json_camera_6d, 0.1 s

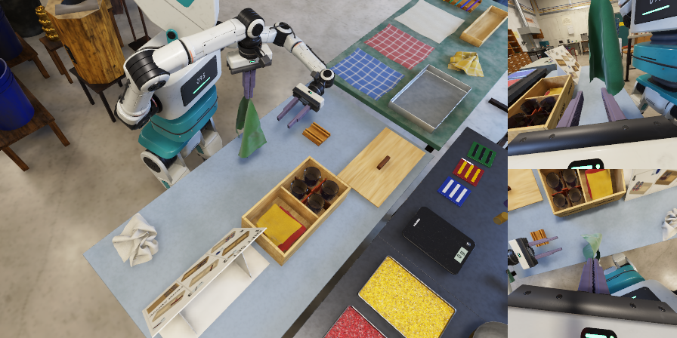R -18 -252 1116, -3 54 84, -93 29 -23, 2. L 125 -192 1338, -68 71 -18, -72 -60 35, 44. Base. Camera 1211, 4 -54 -84
{"right": {"position": [-0.018, -0.252, 1.116], "rotation": [0.368, 0.789, -0.492, -0.929, 0.292, -0.226], "gripper": 0.002}, "left": {"position": [0.125, -0.192, 1.338], "rotation": [-0.141, -0.368, -0.919, -0.715, -0.604, 0.352], "gripper": 0.044}, "base": [0.000, 0.000, 0.000]}

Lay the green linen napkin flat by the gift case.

{"right": {"position": [-0.018, -0.251, 1.116], "rotation": [0.367, 0.790, -0.492, -0.930, 0.292, -0.225], "gripper": 0.002}, "left": {"position": [0.118, -0.182, 1.335], "rotation": [-0.137, -0.380, -0.915, -0.697, -0.620, 0.362], "gripper": 0.044}, "base": [0.000, 0.000, 0.000]}
